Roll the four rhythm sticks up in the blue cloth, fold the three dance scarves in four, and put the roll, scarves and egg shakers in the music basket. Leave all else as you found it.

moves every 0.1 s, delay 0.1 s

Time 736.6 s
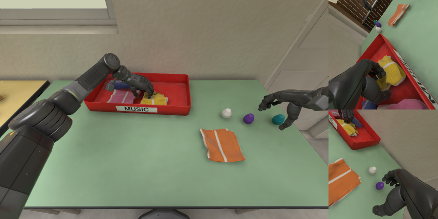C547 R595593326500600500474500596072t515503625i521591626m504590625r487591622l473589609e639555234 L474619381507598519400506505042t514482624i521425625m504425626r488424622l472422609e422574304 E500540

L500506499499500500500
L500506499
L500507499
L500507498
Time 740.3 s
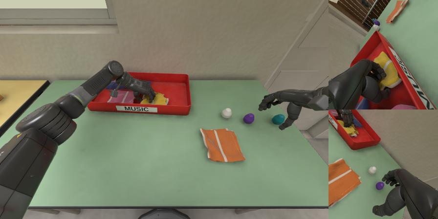C547 R595593326500600500474500596072t515503625i521591626m504590625r487591622l473589609e639555234 L476626381508598519400508505031t514476624i521431625m504430625r488433622l472431609e424577304 E500540

Lt501495500m500501500r500501500l500501500
Li500501500r500501500
Lr500501500l500501500
Lt501494499i500501500m500501500r500502500l500502500
Li500501500m500502500
Li500502500
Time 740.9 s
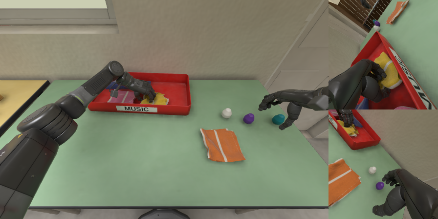C547 R595593326500600500474500596072t515503625i521591626m504590625r487591622l473589609e639555234 L477626381509598519400508505027t514474624i521432625m504432625r488435622l472433609e424577304 E500540

L502503499t501491498i500504499m500502499r500501500l500501500
L502503499500500499500t501489497i500505499m500503499l500501500
L502503499500500498500r500501500
L501502499t501493499r500501500l500501500
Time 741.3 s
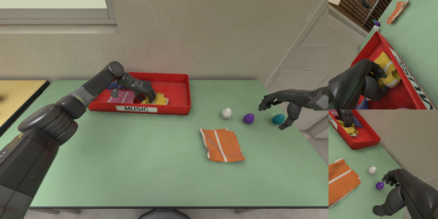C547 R595593326500600500474500596072t515503625i521591626m504590625r487591622l473589609e639555234 L478626381510598519401510505015t515465622i521436624m504435624r488436622l472434609e424578304 E500540

L501502499i500503500m500501500r500501500l500502500
L502503499500501499500t501497500m500502500r500502500
L502503499500501498500t501496499i500503500r500502500l500502500
Li500503499m500503500r500503500l500502500
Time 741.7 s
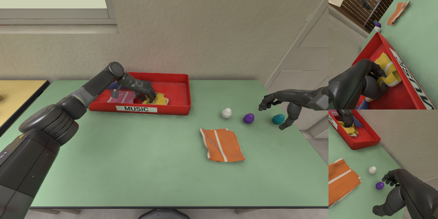C547 R595593326500600500474500596072t515503625i521591626m504590625r487591622l473589609e639555234 L478626381512597519401511506011t515463622i521438624m504436624r488438622l472436609e425578304 E500540

L501503499t501495499i500503500l500502500
hold
Li500503500l500501500
Lt502494498i500504499m500502500r500501500l500502500
Lr500502500
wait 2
